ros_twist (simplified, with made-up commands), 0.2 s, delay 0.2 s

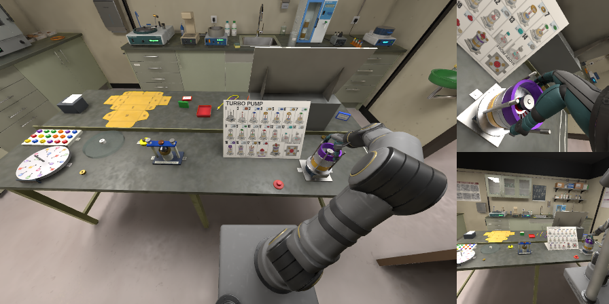R 468 -299 166, -1 -5 -100, 100 -2 -1, 81, tips 13 -15 101, 18 94 102, 3 94 103. Base. Head 0 50. Camera 16 158 688, 64 0 -77, 0 -100 0

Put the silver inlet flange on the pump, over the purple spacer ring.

twist: {linear: {x: 0.000, y: 0.020, z: 0.155}, angular: {x: -0.01, y: 0.00, z: 0.04}}
gripper: {position: 0.081}
thumb: {thumb_x: 0.000, thumb_y: 0.000, thumb_z: 0.000}
index: {index_x: 0.000, index_y: 0.000, index_z: 0.000}
middle: {middle_x: 0.000, middle_y: 0.000, middle_z: 0.000}
cmd_vel: {linear: {x: 0.000, y: 0.000}, angular: {z: 0.00}}
head: {pan: 0.00, tilt: 0.00}
